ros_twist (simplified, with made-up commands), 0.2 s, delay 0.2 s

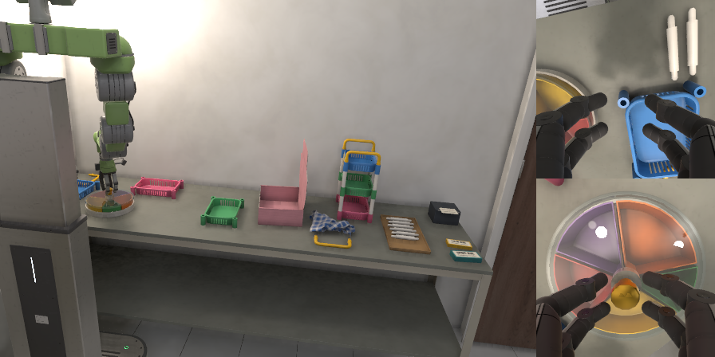R 487 72 860, 0 0 -100, -72 -69 0, 36, tips 18 -26 146, 18 26 146, -18 26 146, -18 -26 146. L 445 261 904, 0 0 -100, 22 97 0, 39, tips 18 28 147, 18 -28 147, -18 -28 147, -18 28 147. Base. Camera -1231 -851 1635, 93 9 -35, 12 -99 5

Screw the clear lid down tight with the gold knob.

right_twist: {linear: {x: -0.002, y: -0.001, z: 0.001}, angular: {x: 0.00, y: 0.00, z: 2.15}}
right_gripper: {position: 0.036}
right_thumb: {thumb_x: 0.000, thumb_y: 0.000, thumb_z: 0.000}
right_index: {index_x: 0.000, index_y: 0.000, index_z: 0.000}
right_middle: {middle_x: 0.000, middle_y: 0.000, middle_z: 0.000}
right_ring: {ring_x: 0.000, ring_y: 0.000, ring_z: 0.000}
left_twist: {linear: {x: 0.000, y: 0.000, z: 0.000}, angular: {x: 0.00, y: 0.00, z: 0.00}}
left_gripper: {position: 0.040}
left_thumb: {thumb_x: 0.000, thumb_y: 0.000, thumb_z: 0.000}
left_index: {index_x: 0.000, index_y: 0.000, index_z: 0.000}
left_middle: {middle_x: 0.000, middle_y: 0.000, middle_z: 0.000}
left_ring: {ring_x: 0.000, ring_y: 0.000, ring_z: 0.000}
cmd_vel: {linear: {x: 0.000, y: 0.000}, angular: {z: 0.00}}
